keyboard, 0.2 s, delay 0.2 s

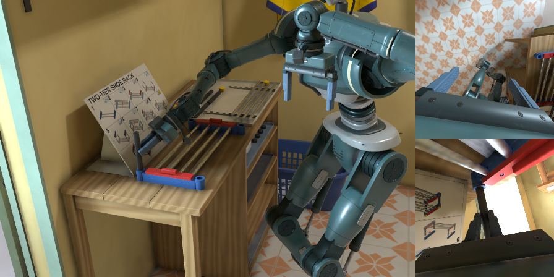R -249 677 1404, -75 51 -42, 49 0 -87, 17. L 229 432 1136, 1 100 0, -75 0 67, 110. Base. Camera 784, -2 42 91, 100 5 0

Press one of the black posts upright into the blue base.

R> f1 z16
